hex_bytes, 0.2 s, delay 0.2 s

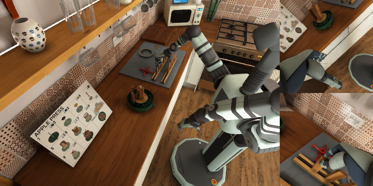R 138 826 1040, -17 94 -29, -91 -3 42, 0, tips 12 28 105, 14 46 106, 5 37 54, -8 34 49. L 269 781 428, 40 92 -2, 84 -37 -40, 81, tips 13 10 103, 18 -89 104, 3 -89 105, -11 -90 102. Base. Camera 941, -1 75 66, 100 1 0

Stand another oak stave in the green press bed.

9648E87A57A87FD8F7FFF800800800800800800800800800800800800801805801800800800000800800800800800800800800800800800800800800800
